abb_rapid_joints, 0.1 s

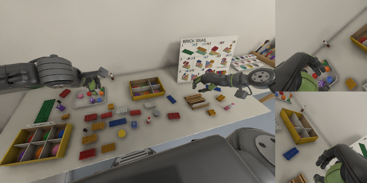R joints 78 116 -88 119 121 -37 -44, 333 -443 119, 21 7 -98, 85 47 22, 18, tips 15 30 124, 24 64 125, 7 64 125, -10 40 66, -22 39 59. L joints 106 42 -95 129 66 -82 84, 420 97 175, 0 0 -100, -99 11 0, 31, tips 15 -24 125, 24 -70 125, 6 -70 126, -10 -40 66, -21 -39 59. Torso joints 336. Base. Head -15 51. Camera 94 -22 519, 60 -16 -78, -26 -97 0
T_ROB_R: MoveAbsJ [77.9,115.9,-87.8,118.9,121.1,-36.8,-44.0], vmax, fine, tool0;
T_ROB_R: g_MoveTo 18.3;
T_ROB_R: Set_thumb [14.8,30.4,124.0];
T_ROB_R: Set_index [23.7,63.5,125.4];
T_ROB_R: Set_middle [6.6,64.0,125.3];
T_ROB_R: Set_ring [-9.7,40.3,66.0];
T_ROB_R: Set_little [-21.5,38.9,59.3];
T_ROB_L: MoveAbsJ [105.8,41.9,-94.8,129.3,66.0,-81.7,83.7], vmax, fine, tool0;
T_ROB_L: g_MoveTo 30.9;
T_ROB_L: Set_thumb [14.9,-24.0,124.6];
T_ROB_L: Set_index [23.9,-70.0,125.1];
T_ROB_L: Set_middle [6.1,-69.8,125.6];
T_ROB_L: Set_ring [-9.9,-40.1,65.9];
T_ROB_L: Set_little [-21.4,-39.1,59.4];
Set_torso [336.2];
Set_base [0.0,0.0,0.0];
Set_head [-15.1,51.2];

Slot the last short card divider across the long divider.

T_ROB_R: MoveAbsJ [78.1,123.5,-90.5,119.9,122.0,-33.3,-43.4], vmax, fine, tool0;
T_ROB_R: g_MoveTo 18.2;
T_ROB_R: Set_thumb [15.0,30.4,124.0];
T_ROB_R: Set_index [23.7,63.3,125.4];
T_ROB_R: Set_middle [6.6,64.1,125.3];
T_ROB_R: Set_ring [-9.7,40.3,66.2];
T_ROB_R: Set_little [-21.3,38.9,59.3];
T_ROB_L: MoveAbsJ [105.8,41.8,-94.8,129.3,65.9,-81.7,83.8], vmax, fine, tool0;
T_ROB_L: Set_thumb [15.0,-23.8,124.6];
T_ROB_L: Set_index [24.2,-69.7,125.1];
T_ROB_L: Set_middle [6.1,-69.9,125.5];
T_ROB_L: Set_little [-20.8,-39.2,58.7];
